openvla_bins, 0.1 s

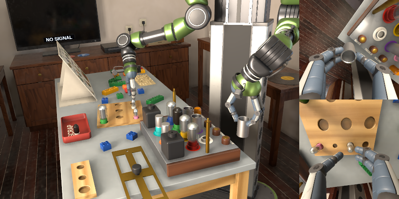R -78 -25 1356, 6 92 38, -20 -36 91, 28, tips 0 -23 145, 12 22 146, -12 22 147. L 301 63 943, 6 92 38, -78 -20 59, 28, tips 0 23 145, 12 -22 146, -12 -22 146. Base. Camera 570, -6 -92 -38

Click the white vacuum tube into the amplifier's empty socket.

128 133 130 128 128 128 56 128 128 128 128 128 128 128 128 128 128 128 128 128 128 128 25 128 128 128 128 128 128 128 128 128 128 128 128
